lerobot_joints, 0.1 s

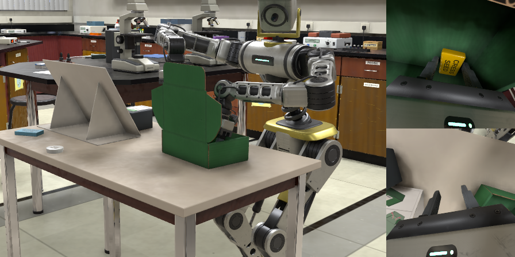R joints 109 40 -103 112 103 -84 35, 397 -135 127, 0 0 -100, -57 82 0, 50. L joints 75 46 -85 111 59 -81 70, 474 174 20, 34 2 -94, -6 100 0, 57. Torso joints 310. Base. Camera 1382 1453 454, -54 -81 -22, -83 55 1
{"right_j1.pos": 109.2, "right_j2.pos": 39.7, "right_j3.pos": -102.8, "right_j4.pos": 111.8, "right_j5.pos": 103.4, "right_j6.pos": -84.4, "right_j7.pos": 35.4, "right_grip.pos": 46, "left_j1.pos": 75.1, "left_j2.pos": 45.9, "left_j3.pos": -85.1, "left_j4.pos": 111.4, "left_j5.pos": 59.3, "left_j6.pos": -81.3, "left_j7.pos": 70.1, "left_grip.pos": 52, "t1.pos": 310.3, "forward.pos": 0.0, "left.pos": 0.0, "turn_left.pos": 0.0}

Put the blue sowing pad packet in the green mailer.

{"right_j1.pos": 109.2, "right_j2.pos": 39.7, "right_j3.pos": -102.8, "right_j4.pos": 111.8, "right_j5.pos": 103.4, "right_j6.pos": -84.3, "right_j7.pos": 35.4, "right_grip.pos": 46, "left_j1.pos": 75.6, "left_j2.pos": 45.9, "left_j3.pos": -84.7, "left_j4.pos": 111.5, "left_j5.pos": 60.0, "left_j6.pos": -81.9, "left_j7.pos": 70.0, "left_grip.pos": 52, "t1.pos": 310.4, "forward.pos": -0.1, "left.pos": 0.0, "turn_left.pos": 0.0}
